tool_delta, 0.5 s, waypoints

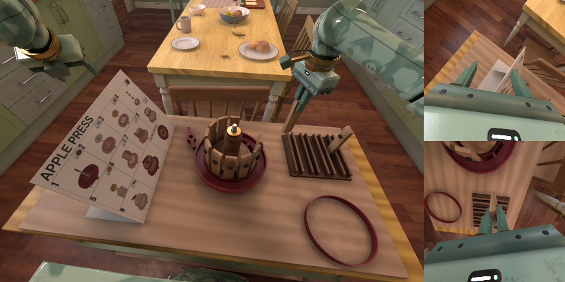R 258 344 409, -1 100 -1, -26 1 97, 11. L -365 264 442, -18 82 54, 95 -1 32, 72. Base. Head 7 52. Camera 598, 0 78 62, 100 0 0

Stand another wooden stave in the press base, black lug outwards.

R589534517499501568489 L500500500 B500500500
